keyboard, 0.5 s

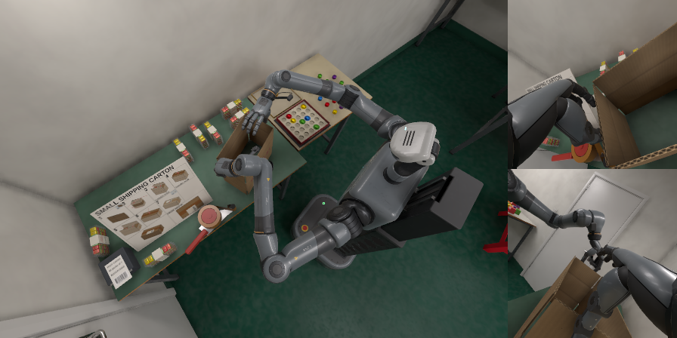R -4 896 581, -27 81 -52, -39 -58 -71, 96, tips 17 -37 106, 32 130 106, 6 131 108, -21 131 104. L -133 929 387, -1 100 0, 93 1 -38, 28, tips 16 -16 123, 26 -77 125, 6 -44 75, -13 -40 67. Base. Camera 1968, -2 92 40, 100 2 0

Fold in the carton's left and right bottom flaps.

R> a11 f15 s35 i5 l3 L> d14 f8 w27 x1 thumb 1 -1 0
